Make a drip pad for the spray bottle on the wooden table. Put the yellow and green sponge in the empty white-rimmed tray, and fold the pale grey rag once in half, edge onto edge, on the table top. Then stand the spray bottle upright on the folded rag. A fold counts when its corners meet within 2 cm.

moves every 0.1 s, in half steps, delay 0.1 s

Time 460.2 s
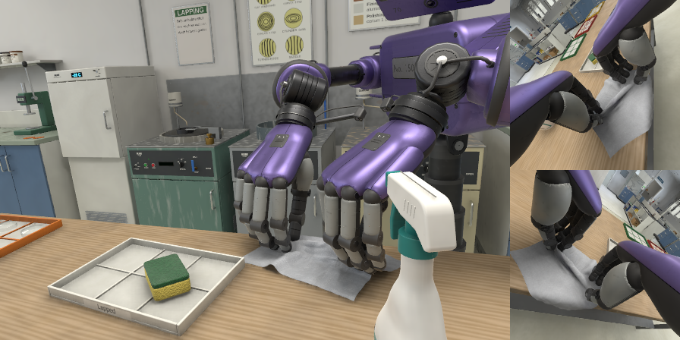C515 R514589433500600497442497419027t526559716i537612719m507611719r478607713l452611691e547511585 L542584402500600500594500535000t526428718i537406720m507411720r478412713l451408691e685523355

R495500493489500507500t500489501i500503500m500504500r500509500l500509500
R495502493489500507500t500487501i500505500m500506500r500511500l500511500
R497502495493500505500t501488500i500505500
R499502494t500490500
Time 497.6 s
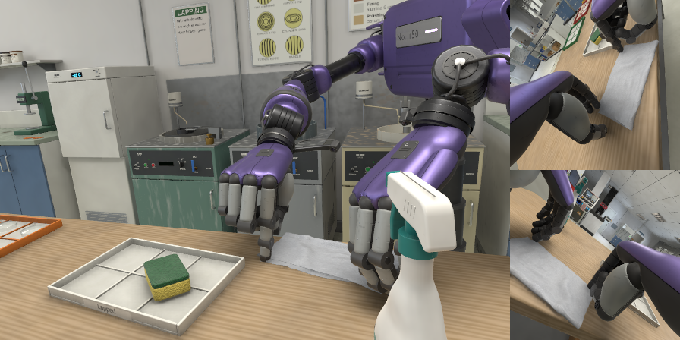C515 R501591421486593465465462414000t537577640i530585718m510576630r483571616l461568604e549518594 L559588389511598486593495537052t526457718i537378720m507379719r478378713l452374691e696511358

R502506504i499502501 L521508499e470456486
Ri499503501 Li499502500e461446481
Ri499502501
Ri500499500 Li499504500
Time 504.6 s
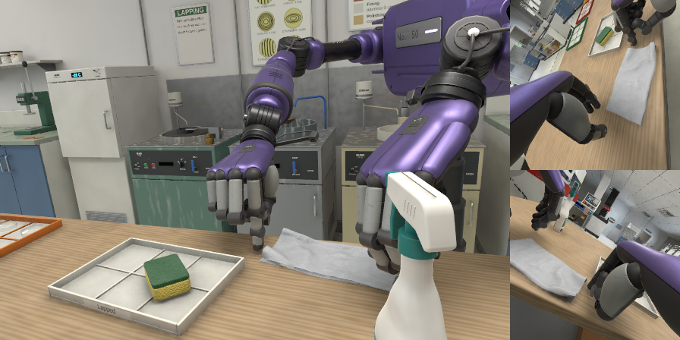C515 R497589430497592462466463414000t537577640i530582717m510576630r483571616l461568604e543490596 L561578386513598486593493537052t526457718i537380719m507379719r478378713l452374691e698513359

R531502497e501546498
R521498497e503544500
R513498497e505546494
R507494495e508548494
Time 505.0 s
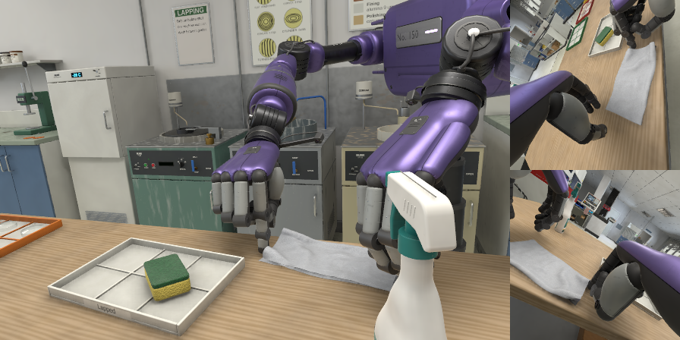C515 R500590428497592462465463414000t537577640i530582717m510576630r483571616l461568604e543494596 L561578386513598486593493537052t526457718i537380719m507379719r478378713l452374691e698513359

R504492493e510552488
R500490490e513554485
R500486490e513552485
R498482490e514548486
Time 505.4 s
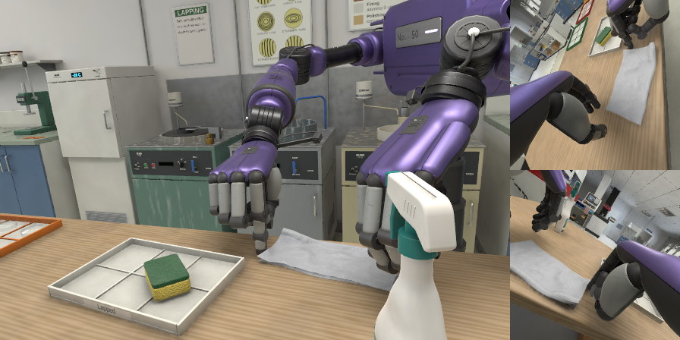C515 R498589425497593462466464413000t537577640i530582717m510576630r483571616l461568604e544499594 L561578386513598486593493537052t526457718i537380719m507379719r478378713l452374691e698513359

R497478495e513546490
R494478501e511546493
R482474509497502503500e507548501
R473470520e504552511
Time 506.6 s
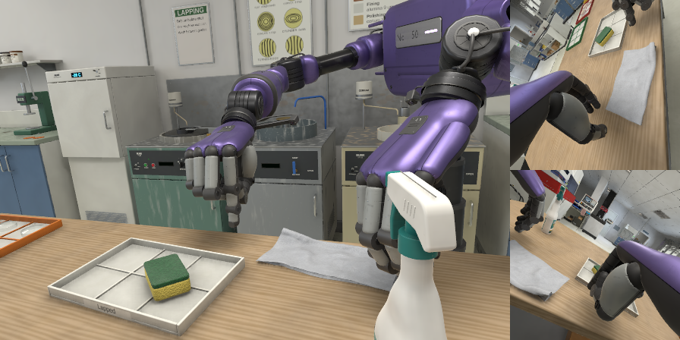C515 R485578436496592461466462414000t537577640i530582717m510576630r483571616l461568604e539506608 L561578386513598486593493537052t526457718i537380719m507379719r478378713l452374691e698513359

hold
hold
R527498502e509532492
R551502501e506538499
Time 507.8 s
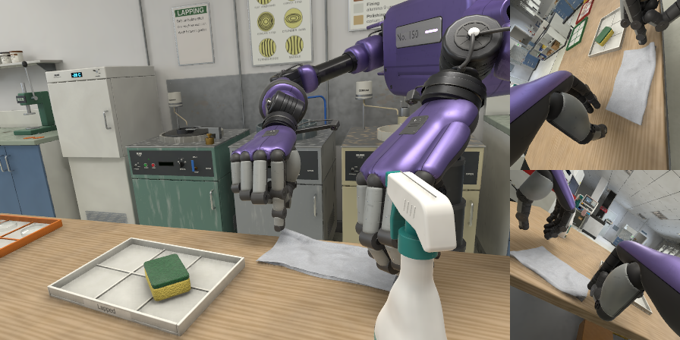C515 R510583437493592461464461415000t537577640i530582717m510576630r483571616l461568604e538518616 L561578386513598486593493537052t526457718i537380719m507379719r478378713l452374691e698512359

R522514523
R519512524
R514504514
R506490505
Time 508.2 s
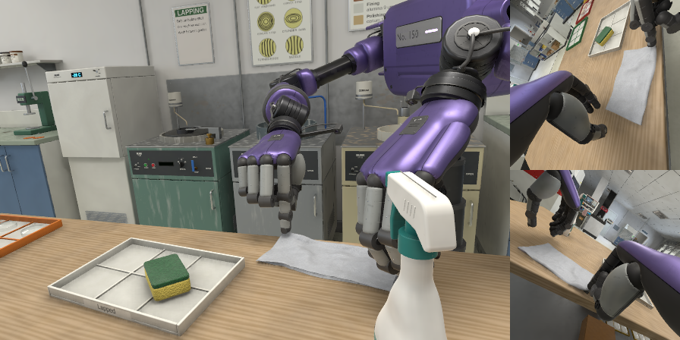C515 R513586442494592461464461415000t537577640i530582717m510576630r483571616l461568604e538522621 L561578386513598486593493537052t526457718i537380719m507379719r478378713l452374691e698513359

R497468497
R484452494
R460452498
R439462502e492440478
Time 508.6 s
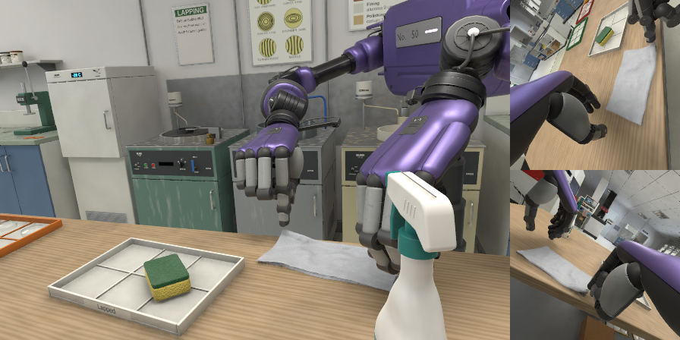C515 R511580442495592461465462415000t537577640i530582717m510576630r483571616l461568604e537517621 L561578386513598486593493537052t526457718i537380719m507379719r478378713l452374691e698512359

R431474502
R438482503
R465492505
hold
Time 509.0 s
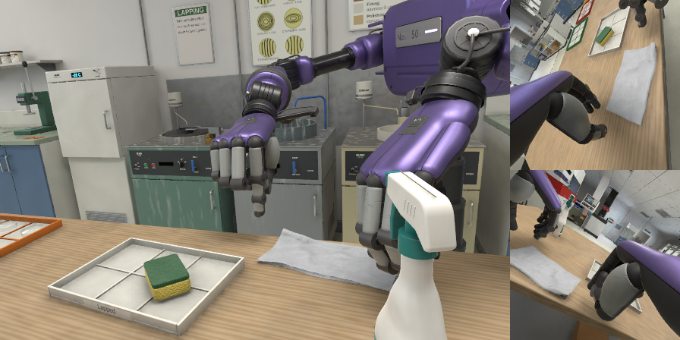C515 R497575442497593462465463414000t537577640i530582717m510576630r483571616l461568604e535506617 L561578386513598486593493537052t526457718i537380719m507379719r478378713l452374691e698512359

R503498503
hold
R502500501 L503494500
R488500505497498503500 L503470497502502501500
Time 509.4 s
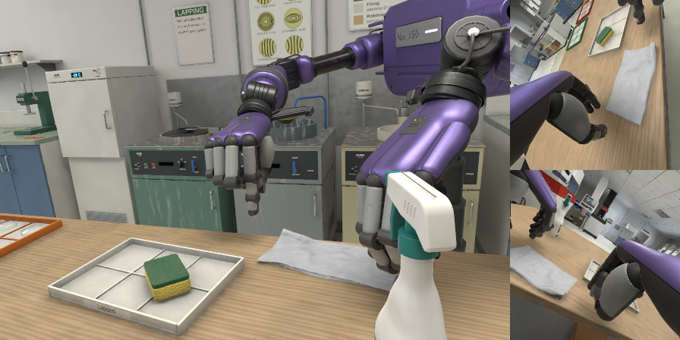C515 R495574442496592461465462414000t537577640i530582717m510576630r483571616l461568604e535506618 L561578386513598486593493537052t526457718i537380719m507379719r478378713l452374691e698512359

R471496510493496505500 L501440493503506503500
R457494511491494508500 L496410489503508503500
R451494512489494507500 L495394488503508503500e462450484
R449494512489496507500 L494386485504508501500e460438480
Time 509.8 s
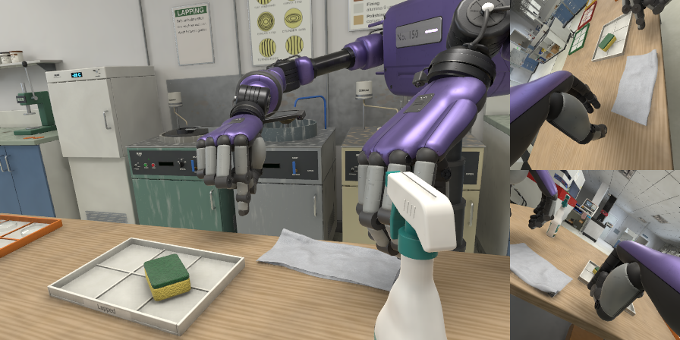C515 R489574442494591458469458415000t537577640i530582717m510576630r483571616l461568604e535508619 L560567385511599487594494534052t526457718i537380719m507379719r478378713l452374691e699516360

R450492510488496508500 L496386483503508500500e457430477
R451492509488496508500 L496384483503508500500
R448494509488496508500e526564472 L494386482503508500500
R447496511488498508500e524550468 L490388471503508503500
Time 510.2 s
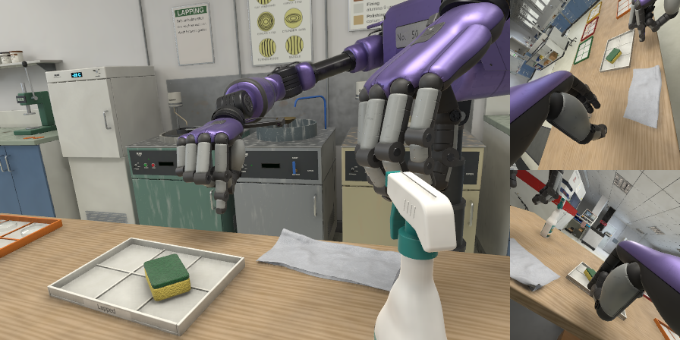C515 R475572444491586451477450417000t537577640i530582717m510576630r483571616l461568604e538517618 L559540381508599490596495526052t526457718i537380719m507379719r478378713l452374691e694510358

R450494510488498508500e526542462 L486394460503508503500
R455492510490498510500e527536455 L482408441504510501500
R465494508491498508500e527528452 L473424423505510504500
R482496503 L467452408505510504500
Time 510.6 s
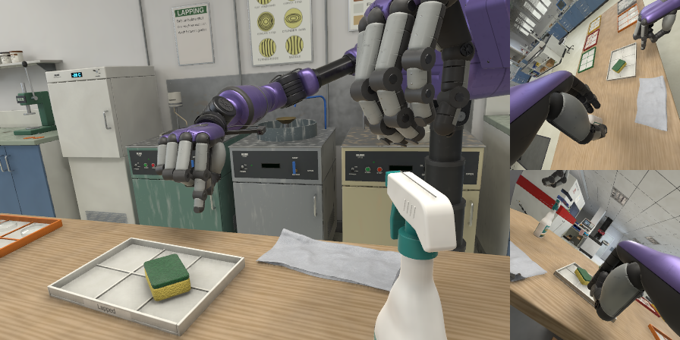C515 R463571445489582444483443420000t537577640i530582717m510576630r483571616l461568604e540522614 L554519371506600493598495518052t526457718i537380719m507379719r478378713l452374691e689501356

R497498500 L464472400503508505500
L462490396502508507500
L462498396501506508500
L463502394501506508500
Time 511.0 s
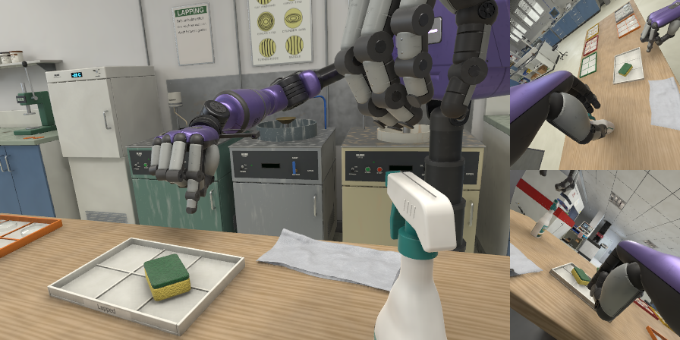C515 R461572445488581442483441421000t537577640i530582717m510576630r483571616l461568604e541523614 L545514350505600499600495508052t526457718i537380719m507379719r478378713l452374691e685492355

L463504397500504510500
L469504415498502509500
L481502438496500507500
L491498467494498508500
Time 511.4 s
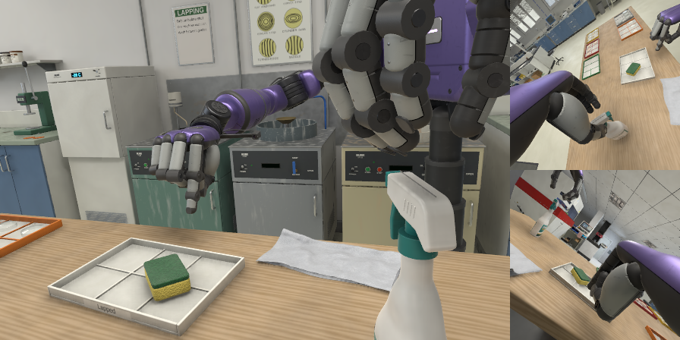C515 R461572445488581442483441421000t537577640i530582717m510576630r483571616l461568604e540523614 L538515332503600503600497502052t526457718i537380719m507379719r478378713l452374691e681483354

R503492505
L504498501
hold
L503502503t500496500i500503500m500504500r500505500l500504500
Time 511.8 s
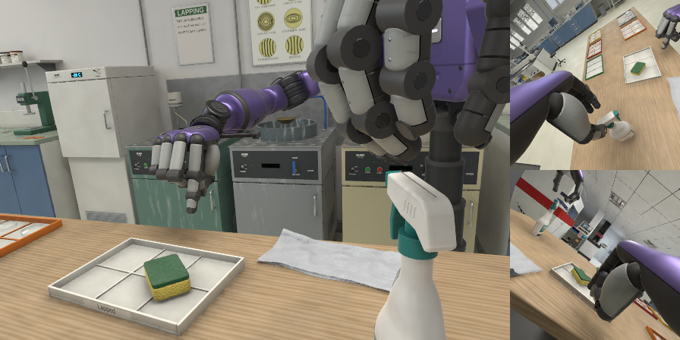C515 R461572445488581443483441421000t537577640i530582717m510576630r483571616l461568604e540523614 L536515327500600501600500503052t526457718i537380719m507379719r478378713l452374691e681483354

L500518503t500495500i500504500m500505500l500505500
L496534505t500495500i500504500r500505500l500505500
L499550504i500501500m500501500l500503500
L503558503t501489497i499505499m500502499
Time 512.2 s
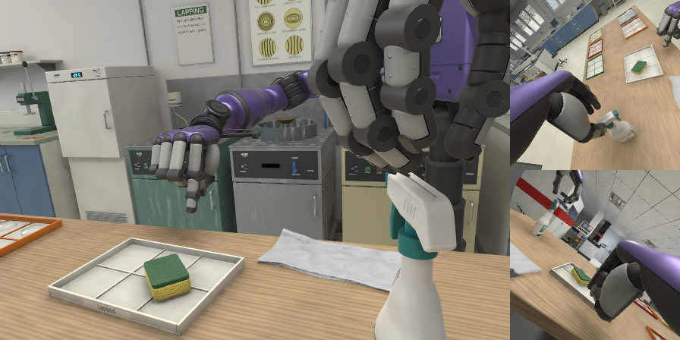C515 R461572445488581443483441421000t537577640i530582717m510576630r483571616l461568604e540523614 L535519327500600500600500503043t526453718i537383719m507384719r478383713l452379691e681484354

L506552502t500498499i500501500m500501500
L506538502t500492498i500504499m500503499
L503518503t499503501i500499500m500499500
Lt500496500i500502500m500501500
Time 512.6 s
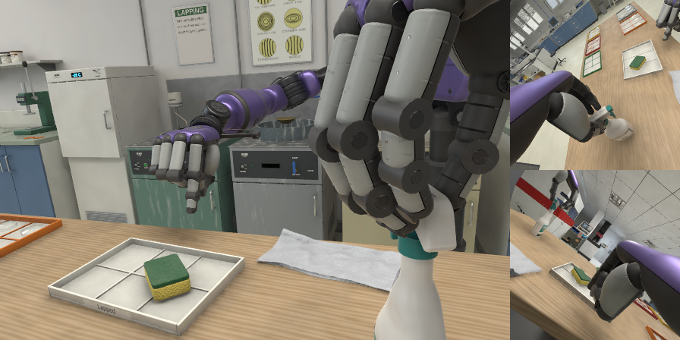C515 R461572445488581443483441421000t537577640i530582717m510576630r483571616l461568604e540523614 L535530327500600500600500504035t527447716i537386719m507385719r478384713l452380691e683489354

Lt500506502i500498501m500499501
Lt500501501i500501501m500503501r500505500l500504500
Lt500499501i500503500m500504500l500505500
Li500505500m500505500r500506500l500505500
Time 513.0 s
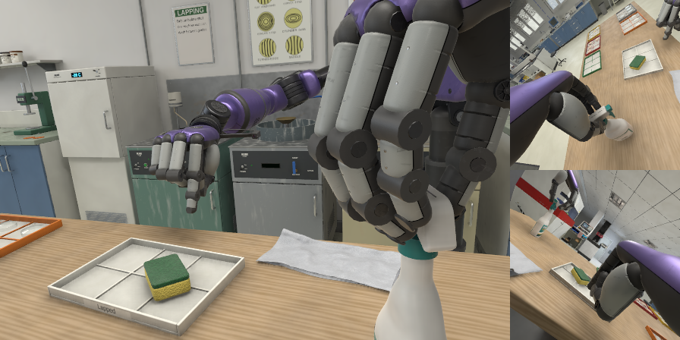C515 R461572445488581443483441421000t537577640i530582717m510576630r483571616l461568604e540523614 L535531327500600500600500504036t526448717i537386719m507385719r478385713l452381691e683490354

L505498504t500496500i500505500m500505500r500506500l500505500
Lt500496500i500504500m500505500r500505500l500505500
Li500505500m500505500r500506500l500505500
Lt500501500i500505500m500505500r500506500l500505500
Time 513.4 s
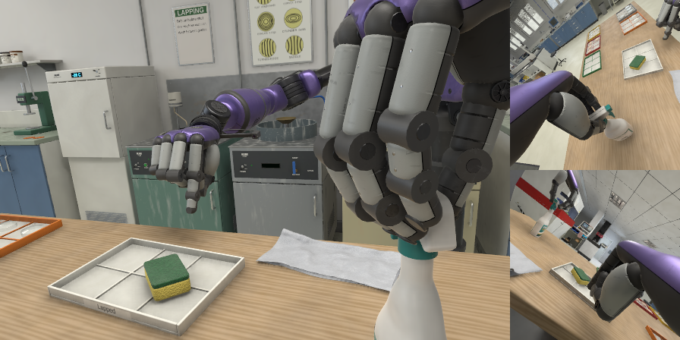C515 R461572445488581443483441421000t537577640i530582717m510576630r483571616l461568604e540523614 L535531328500600500600500504026t527444718i537392719m507392719r478393713l452388691e683490354

Li500504500m500505500r500506500l500505500
Li500505500m499500500r500506500l500505500
Lt500493498i500502499m500501499r500502500l500504500
Lt502478494i500508497m500504498
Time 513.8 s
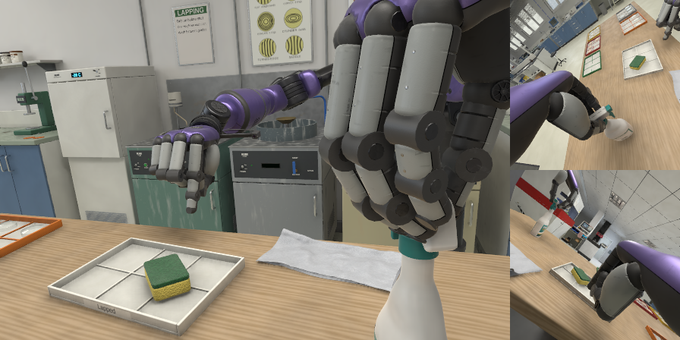C515 R461572445488581443483441421000t537577640i530582717m510576630r483571616l461568604e540523614 L535531328500600500600500504022t526445718i537397720m507397719r478400713l452395691e683490354

Lt503466489i499514494m501508496
Lt503466488i499517494m501509496r500504498
Li499518494m501510496r501506497l500501500
Lt503468489
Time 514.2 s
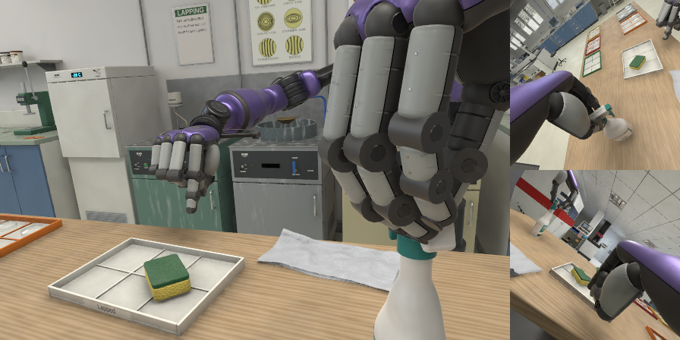C515 R461572445488581443483441421000t537577640i530582717m510576630r483571616l461568604e540523614 L535531327500600500600500504018t527440717i537396719m507396719r478400713l452397691e684490354

Li499519493r501503499
hold
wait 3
L506498505
hold
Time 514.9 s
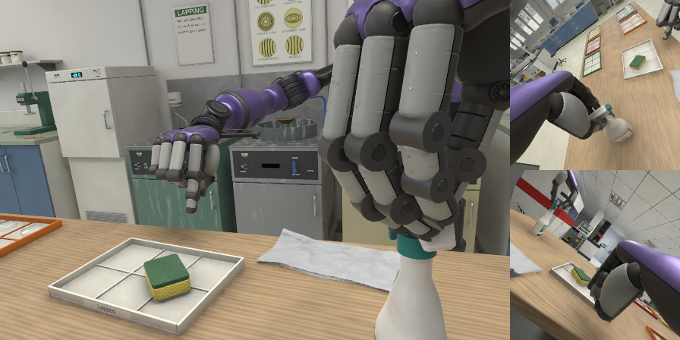C515 R461572445488581443483441421000t537577640i530582717m510576630r483571616l461568604e540523614 L535531327500600500600500504018t527440717i537396719m507396719r479402712l452398691e683490354

hold
hold
L505476504
L505456504
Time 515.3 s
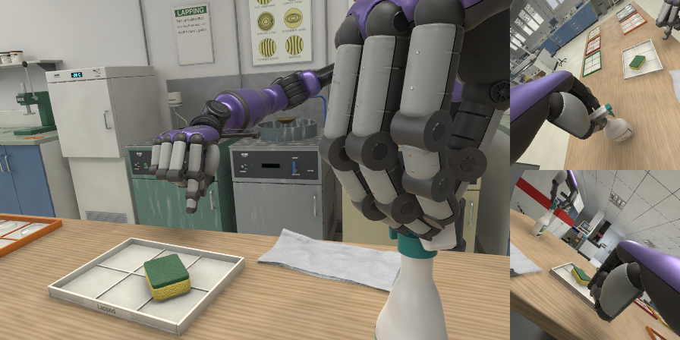C515 R461572445488581443483441421000t537577640i530582717m510576630r483571616l461568604e540523614 L535531328500600500600500504018t527440717i537396719m507396719r479402712l452398691e684491354

L503442503
L505440504
L505460504
hold
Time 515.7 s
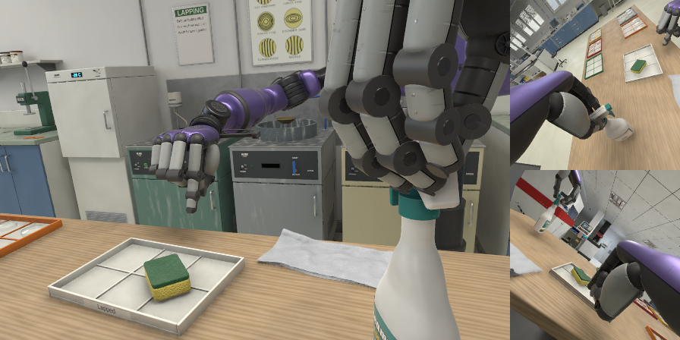C515 R461572445488581443483441421000t537577640i530582717m510576630r483571616l461568604e540523614 L535520328499600500600501503018t527440717i537396719m507396719r479402712l452398691e682486354

hold
Lm500511495r500502499
L505490507
L504488527500494500500
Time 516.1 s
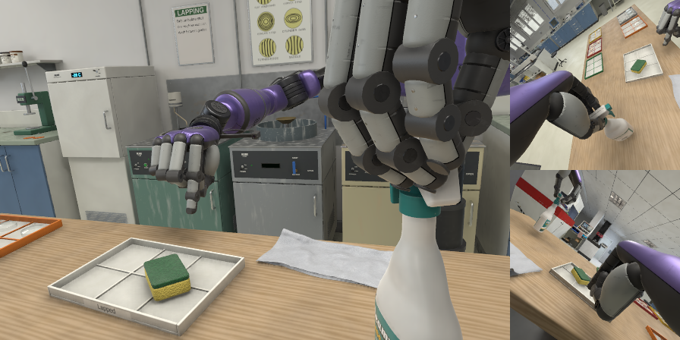C515 R461572445488581443483441421000t537577640i530582717m510576630r483571616l461568604e540523614 L535521328500600500600500504018t527440717i537396719m507396719r478403712l452398691e682486354

L502490548500488500500
L503492575498482499500
L502492595498478499500
L502492608500476500500
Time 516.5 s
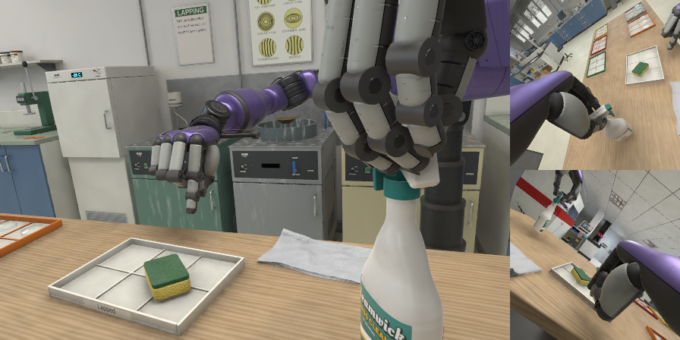C515 R461572445488581443483441421000t537577640i530582717m510576630r483571616l461568604e541523614 L535520342499600499598501518018t527440717i537396719m507396719r478403712l452398691e684491354

L501492612501476498500
L499492614501476498500
L499492614503476497500
L501494612503476497500e454400499
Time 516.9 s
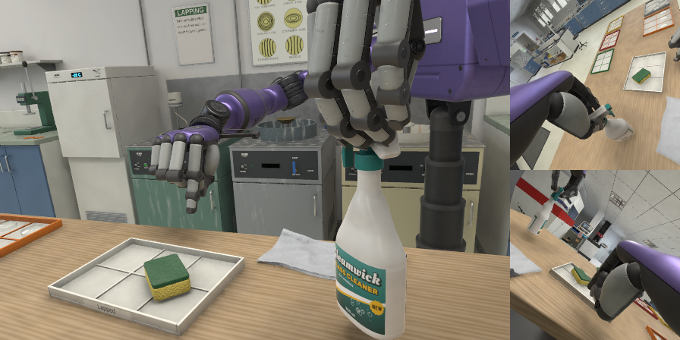C515 R461572445488581443483441421000t537577640i530582717m510576630r483571616l461568604e540523614 L534520365498600498592502540018t527440717i537396719m507396719r478403712l452398691e682487354

L500494609503474497500
L500496622505472497500
L497494622503474497500t501469489i498520493r500500501
L498490612503476497500
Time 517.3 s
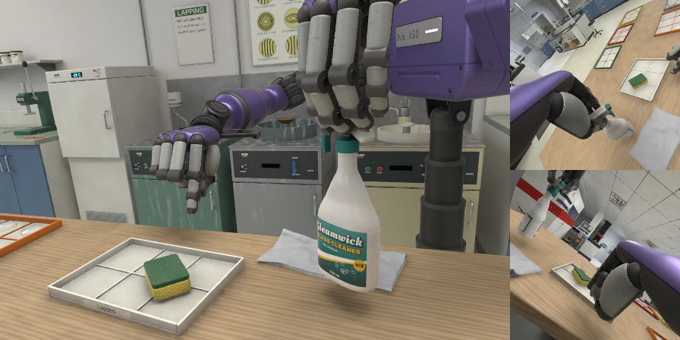C515 R461572445488581443483441421000t537577640i530582717m510576630r483571616l461568604e541523613 L533520386498600499582502556018t527440717i537396719m507396719r478403712l452398691e677475355

L501492605503474497500
L501500602504474495500e392374543
L499506598504478495500e392388549
L500528565501488496500e414428538
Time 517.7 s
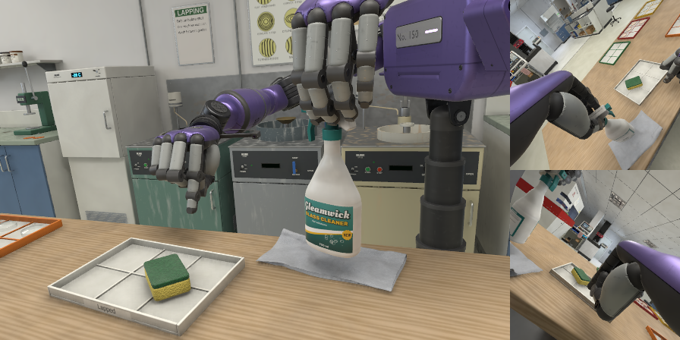C515 R461572445488581443483441421000t537577640i530582717m510576630r483571616l461568604e541523614 L532520409498600499568502573018t527440717i536396719m507396719r478403712l452398691e662452360

L501544527503496497500
L504544501
L504528495504502498500
L504508501
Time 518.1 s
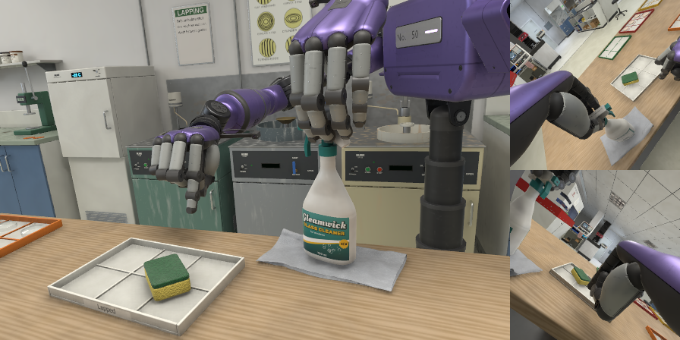C515 R461572445488581443483441421000t537577640i530582717m510576630r483571616l461568604e541523614 L532529415500600499565501576018t527440717i536396719m507396719r478403712l452398691e652444364

hold
hold
hold
hold
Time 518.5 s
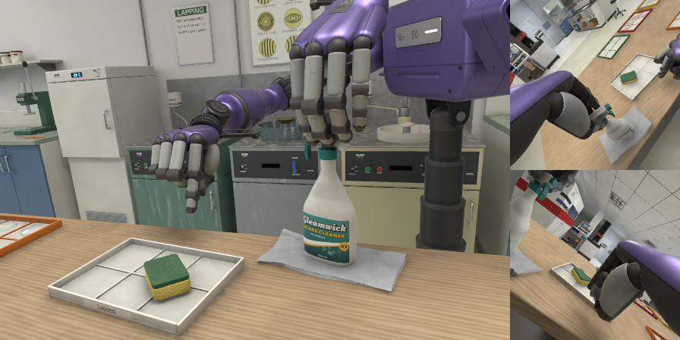C515 R461572445488581443483441421000t537577640i530582717m510576630r483571616l461568604e540523614 L532530415500600500565500576018t527440717i536396719m507396719r478403712l452398691e653445363

hold
L503492500
hold
Lm501512494r500499500
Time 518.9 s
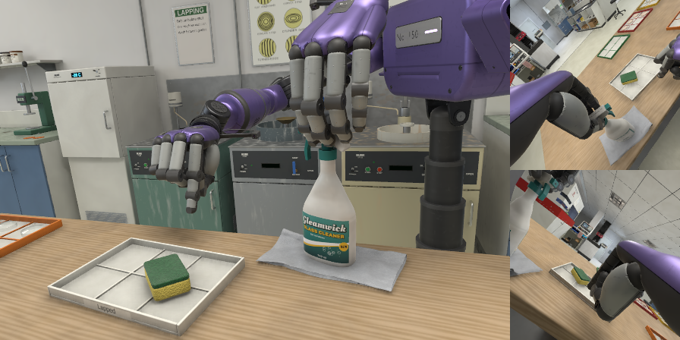C515 R461572445488581443483441421000t537577640i530582717m510576630r483571616l461568604e540523614 L532530415500600500566500576018t527440717i536396719m507396719r478403712l452398691e653445363

hold
L504492501
Lr500501500
L504496501t500484496i500510497m500506498
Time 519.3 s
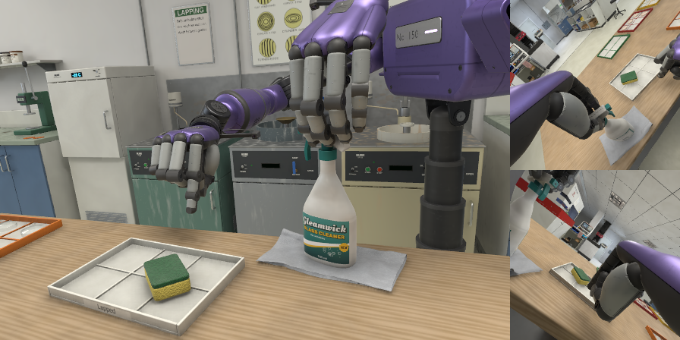C515 R461572445488581443483441421000t537577640i530582717m510576630r483571616l461568604e540523614 L532530415500600500566500576018t527440717i536396719m507396719r478402712l452398691e653445363

Lt500499500i500500501m500500501r500499500
Lt500501500i500498500m500498500r500498500l500498500
Lt500502499i500497499m500497499r500496500l500497500
Lt500503499i500497499m500497499r500496500l500495500
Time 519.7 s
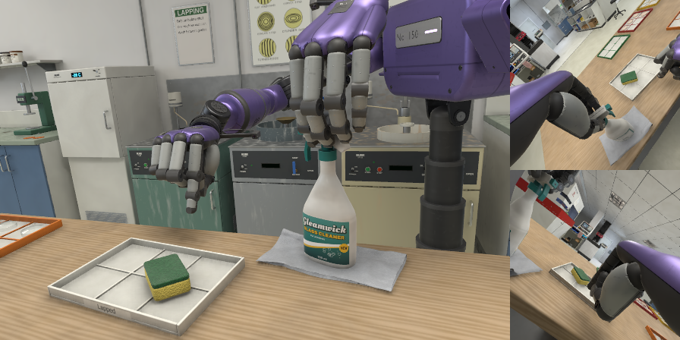C515 R461572445488581443483441421000t537577640i530582717m510576630r483571616l461568604e541523614 L532530415500600500566500576022t527442717i537394720m507394719r478401712l452396691e653445363

Lt500508500i500492500m500493500r500488500l500488500
Lt499511500i500490500m500490500r500486500l501487500
Lt499508501m500492500r500486501l500487500
hold
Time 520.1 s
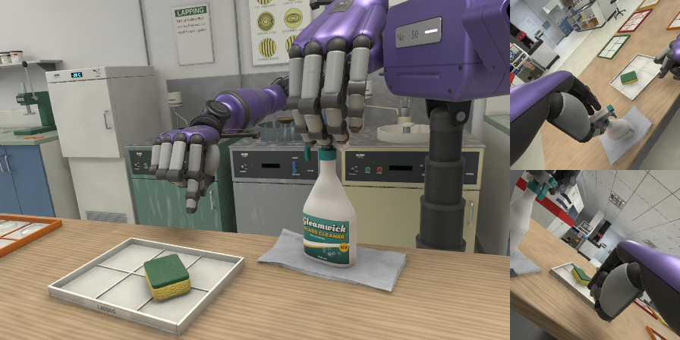C515 R461572445488581443483441421000t537577640i530582717m510576630r483571616l461568604e541523614 L532530415500600500566500576042t526453717i537384719m507384719r478386712l452382691e653445363

hold
hold
L503498500r500499500
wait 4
R506476508e504492483 L504474501t500504500i500496500m500496500r500496500l500496500
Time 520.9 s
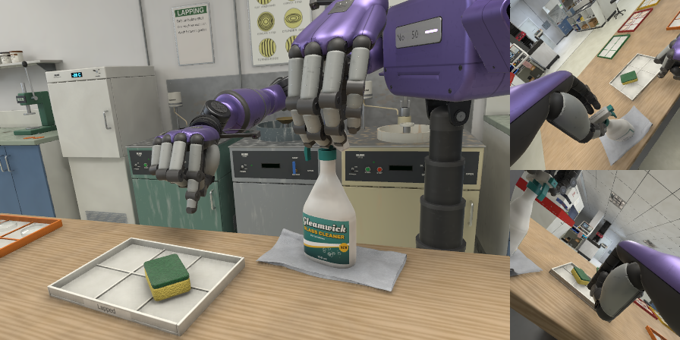C515 R461572445488581443483441421000t537577640i530582717m510576630r483571616l461568604e541523614 L532530415500600500566500576044t526454718i537383719m507383719r478382713l452379691e653445363

R508460512e495476496 L504448501m500495500l500495500
R507448519e492470501 L504420501t500507500i500493500m500492500r500493500l500492500
R509446518e496476499 L513410497t501503500i500497500m500497500r500497500l500497500
R507450516e497482497 L539420488t501506500i500494500m500494500r500493500l500494500
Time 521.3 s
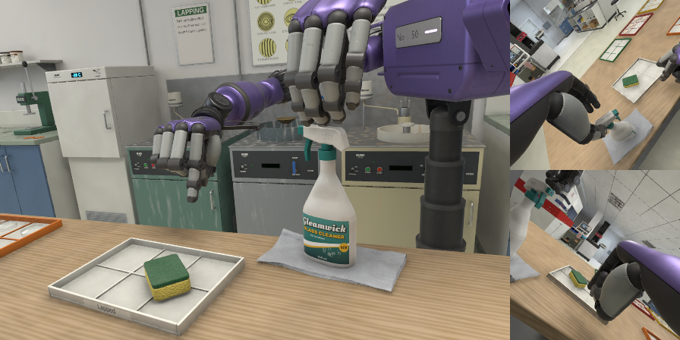C515 R462565448487581442483441421000t537577640i530582717m510576630r483571616l461568604e537517619 L532518415500600500566500576056t526459718i537377719m507376719r478376713l452372691e655443364

R509454515e499488494 L564438475
R507454514e501490493 L569458474t500504500
R510456510 L557474482
R506474508 L530488491
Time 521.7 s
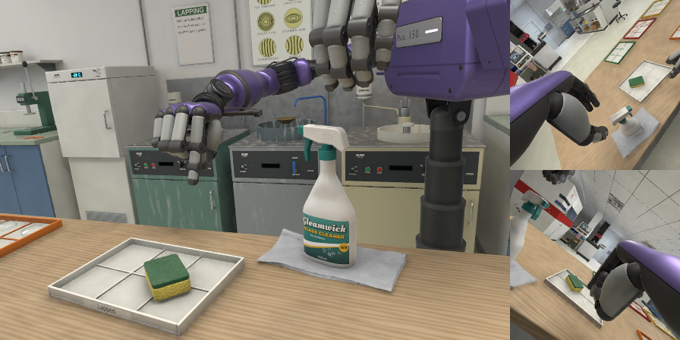C515 R464555450487581442483441421000t537577640i530582717m510576630r483571616l461568604e533507626 L545505410498600500566501575065t526464718i537372719m507372719r478371713l452368691e667450360

R501490506
hold
hold
hold
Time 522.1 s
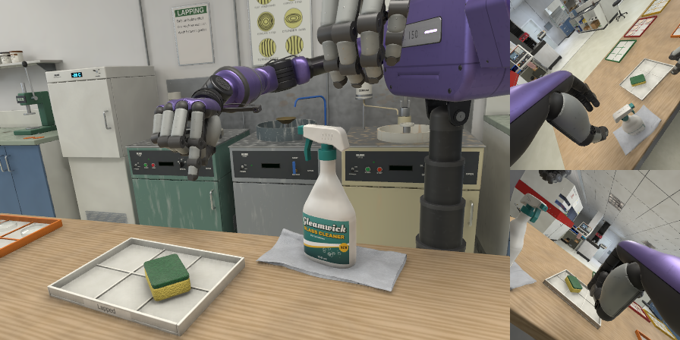C515 R463555451488581443483441421000t537577640i530582717m510576630r483571616l461568604e533507626 L546505410500600500566500576065t526464718i537372719m507372719r478371713l452368691e667449360

hold
R504494501 L506498499
R504492501
hold
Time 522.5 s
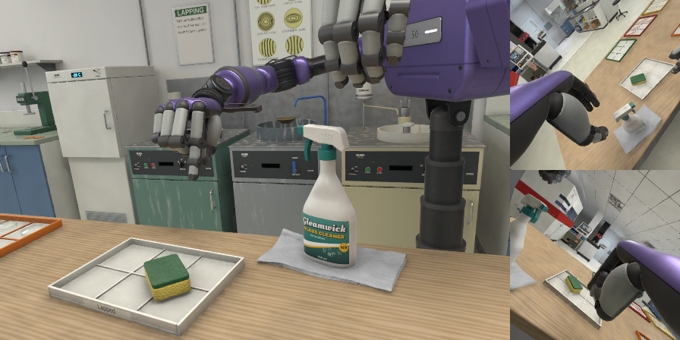C515 R463554451488581443483441421000t537577640i530582717m510576630r483571616l461568604e533507626 L546505410500600500565500576065t526464718i537372719m507372719r478371713l452368691e667449360

hold
hold
hold
Rt500501504i499507502m500500501
Rt498497531i497527507m500501517r500498508l500499502
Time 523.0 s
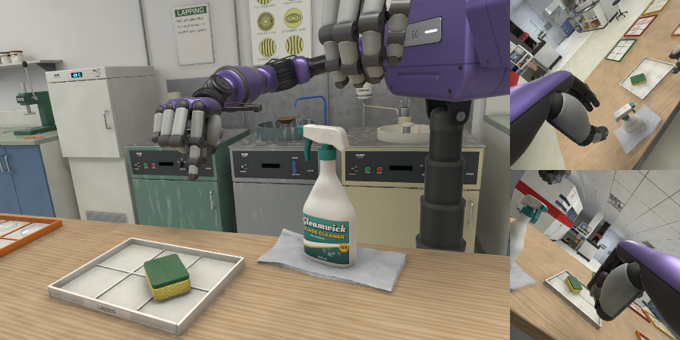C515 R463554451488581443483441421000t537577640i530582717m510576630r483571616l461568604e533506626 L546505410500600500566500576065t526464718i537372719m507372719r478371713l452368691e667449360

Rt494469567i499564508m498520556r499503544l502495525
Rt489429571i504576503m496570582r496537584l498518567
Rt492412543i505563497m496592568r494596585l492575581
Rt496435510i504541493m499573530r495598550l488608550
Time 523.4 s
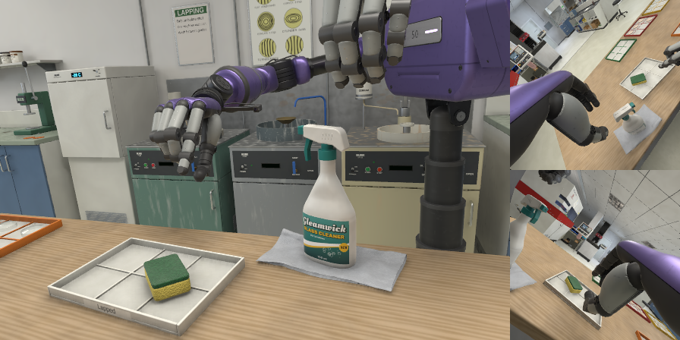C515 R463554451488581443483441421109t527513720i532658724m507638715r478607702l459587675e533507626 L546505410500600500566500576065t526464718i537372719m507372719r478371713l452368691e667449360

Rt500472498i505523495m501533504r500565512l493591507
Rt500490498i504512497m501520499r502524498l499537492
Rt500496499r501516498l500515493
Rl499507496
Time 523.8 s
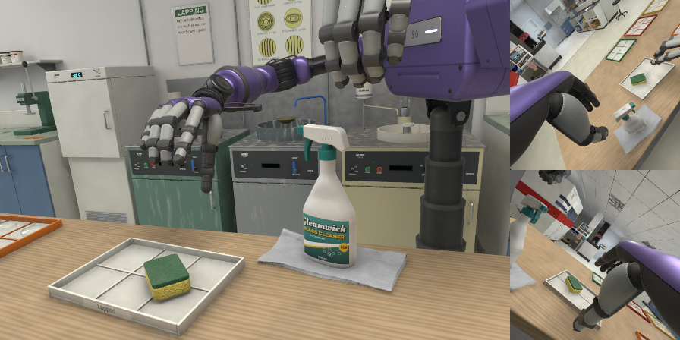C515 R463554451488581443483441421168t526483716i537681719m507677719r478674714l452674684e533506626 L546505410500600500566500576065t526464718i537372719m507372719r478371713l452368691e667449360

hold
hold
hold
hold
